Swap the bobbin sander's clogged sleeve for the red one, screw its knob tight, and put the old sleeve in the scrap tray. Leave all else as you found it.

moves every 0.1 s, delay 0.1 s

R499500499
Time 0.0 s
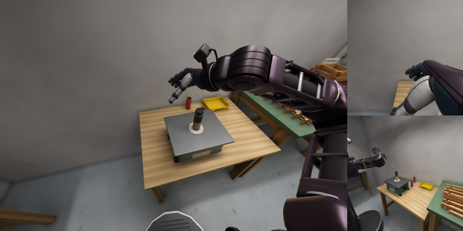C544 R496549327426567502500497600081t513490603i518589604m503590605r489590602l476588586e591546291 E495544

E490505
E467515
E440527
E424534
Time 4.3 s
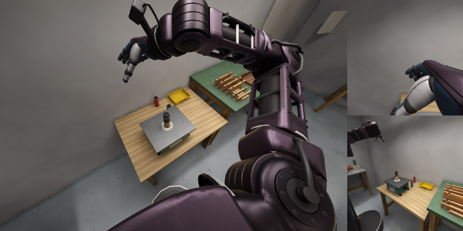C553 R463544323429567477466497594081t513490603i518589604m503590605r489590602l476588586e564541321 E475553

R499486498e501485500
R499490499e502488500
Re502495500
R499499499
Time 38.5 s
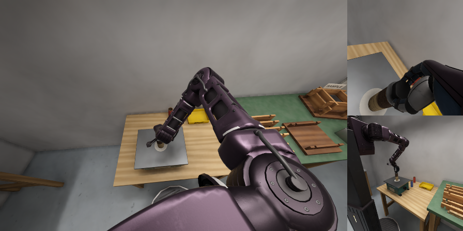C553 R475657328500600500460500592035t513515604i518563606m503562606r490556603l477557592e525563328 E475553

R500500500t499513498i499492499m500496499
Rt500505500i500497500m500499500e506504500
R500500500500502500500t500499500i500501500m500501500r500501500l500501500
R501500500500505500500t500497500i500503500m500504500r500504500l500504500e508509499
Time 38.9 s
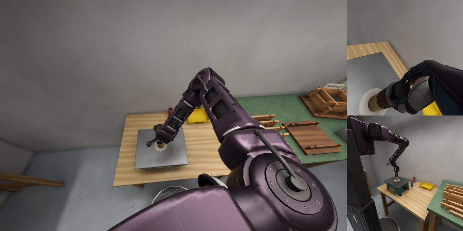C553 R475656328500600500461500592037t514514605i518564606m503563606r490556603l477558592e526564328 E475553

R500500499500514500500t500496500i500505500m500505500r500506500l500506500e505513498
R499500499500524500500t499493500i500508500m500508500r500515500l500514500
R499500498500539500500i500506500m500505500r500511500e482516495
R498500498500550500500t499498500i499502500r500508499e461504494
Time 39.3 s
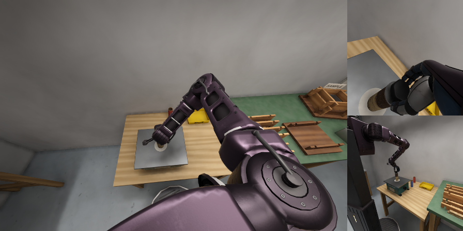C553 R475656328500600500492500600051t513507605i518571606m503570606r490569603l476571592e524570327 E475553

R498500498500557500500e446488493
R498499499500558499500e443483490
R499498500501559499500e455486489
R500498500501559499500e467494489
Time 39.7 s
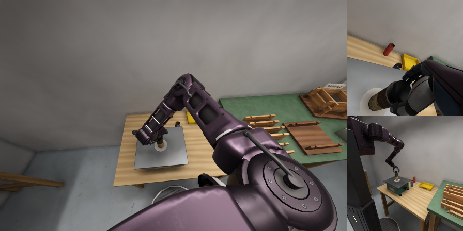C553 R476657328500600500564500577051t513508605i517571606m503570606r490571602l477573592e506566323 E475553

R500499499500558500500e475499490
R500499499500558500500e483501492
R499499499500558500500e486502493
R499500499500558499500e492505494
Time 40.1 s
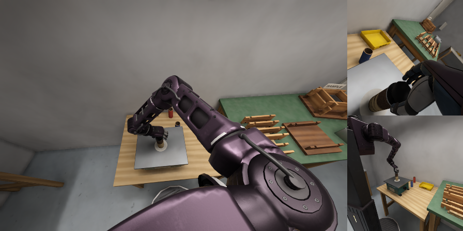C553 R476657328500600500600500507051t513508605i517571606m503570606r490571602l477573592e498566320 E475553

R499499499500558500500e499507498
R500500498500558500500e506509501
R500499499500558500500
R500499499500558500500
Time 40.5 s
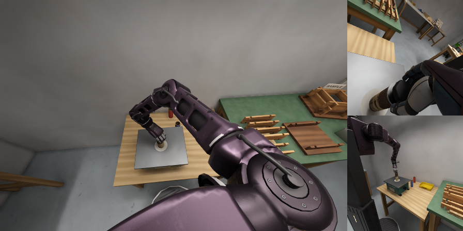C553 R475657328500600501575500433051t513508605i517571606m503570606r490571602l477573592e500569320 E475553

R501500499500557501500
R501500498500558501500
R500499498499557501500
R500499498499558500500e551500511
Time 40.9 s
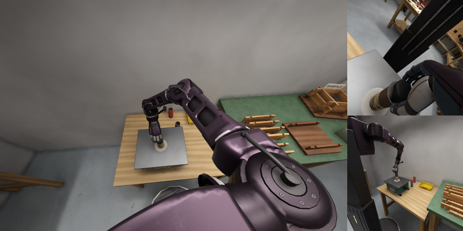C553 R475657328500600500505500400051t513508605i517571606m503570606r490571602l477573592e513570324 E475553

R500499499500558500500
R500499498500558501500
R499498498501558501500
R500499498501558501500
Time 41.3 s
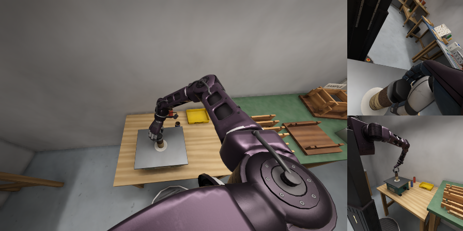C553 R475657328501600500433501426051t513508605i517571606m503570606r490571602l477573592e532568327 E475553

R499499498500559501500
R498499497500558501500
R497498497500558502500
R498498498501558501500e494487502
